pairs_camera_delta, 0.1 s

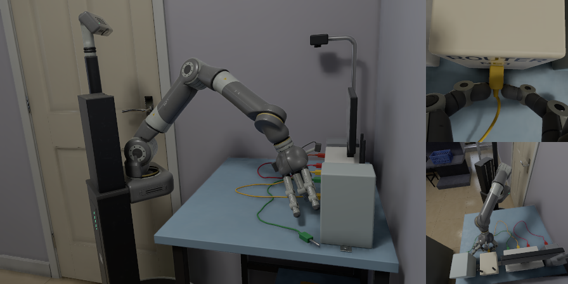R 314 174 1135, 48 87 7, -33 25 -91, 14, tips 0 -21 157, 30 126 155, 0 16 159, -30 126 156. Camera 505, -6 -97 -24

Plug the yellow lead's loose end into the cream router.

position x=+1 y=+0 z=+0 rotation rx=+0.1 ry=+0.2 rz=+0.0 grip=-14 thumb thumb_x=+0 thumb_y=+1 thumb_z=-1 index index_x=+0 index_y=-1 index_z=+1 middle middle_x=+0 middle_y=-2 middle_z=-1 ring ring_x=+0 ring_y=+1 ring_z=-1
